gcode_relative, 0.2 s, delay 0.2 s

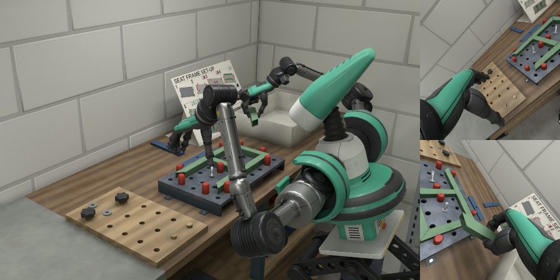R 497 -208 177, 7 4 -100, 85 51 8, 19, tips 14 30 124, 23 64 125, 7 65 125, -10 43 55, -22 42 50. L 359 382 270, 0 0 -100, -97 24 0, 96, tips 15 12 123, 21 -106 124, 4 -106 125, -13 -107 122, -28 -104 102. Base. Camera -290 1317 804, 50 -77 -40, -84 -55 1

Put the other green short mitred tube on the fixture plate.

T1 G91 G1 X0.0 Y0.0 Z0.0 A0.0 B0.0 C0.0 S4.8
M100 (base) 4.3 45.1 -1.0
